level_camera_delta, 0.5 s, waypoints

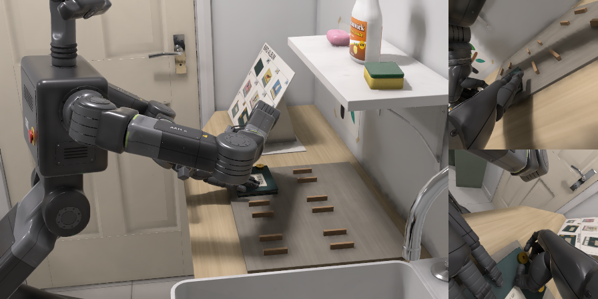R 21 755 1590, 0 100 0, -54 0 84, 18, tips 17 24 106, 17 70 108, 7 43 74, -10 40 66, -21 40 58. L -26 791 1455, 22 98 5, -95 22 -23, 29, tips 56 -104 74, 27 -144 97, 4 -153 102, -18 -145 97, -40 -123 85. Base. Camera 1560, -1 40 92, 100 3 0

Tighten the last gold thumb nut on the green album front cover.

R498503502500424499501t500500500i500501500m500500500r500500500l500500501 L497511501498500507486t500500501i499500500m500524519r500500500l500500500 B500500500
